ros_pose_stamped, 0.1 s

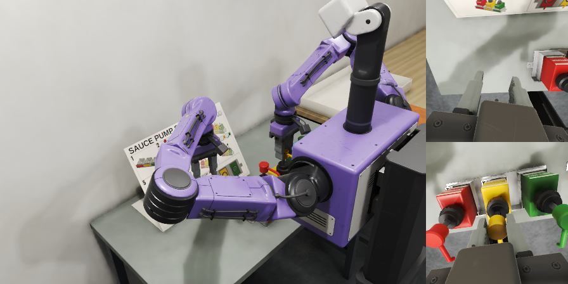R 304 -47 186, 0 0 -100, -1 -100 0, 30. L 381 232 222, 0 0 -100, -26 -97 0, 43. Base. Camera -325 817 925, 63 -56 -54, -69 -72 -7
right_pose: {position: {x: 0.3042, y: -0.0470, z: 0.1863}, orientation: {x: -1.000, y: 0.006, z: -0.002, w: 0.002}}
right_gripper: {position: 0.0304}
left_pose: {position: {x: 0.3812, y: 0.2318, z: 0.2219}, orientation: {x: 0.992, y: -0.130, z: 0.002, w: 0.001}}
left_gripper: {position: 0.0431}
base: {forward: 0.0000, left: 0.0000, turn_left: 0.000}

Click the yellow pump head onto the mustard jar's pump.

right_pose: {position: {x: 0.3043, y: -0.0478, z: 0.1717}, orientation: {x: -1.000, y: 0.005, z: 0.000, w: 0.001}}
right_gripper: {position: 0.0194}
left_pose: {position: {x: 0.3827, y: 0.2317, z: 0.2215}, orientation: {x: 0.992, y: -0.130, z: 0.001, w: 0.001}}
base: {forward: 0.0001, left: 0.0000, turn_left: 0.000}
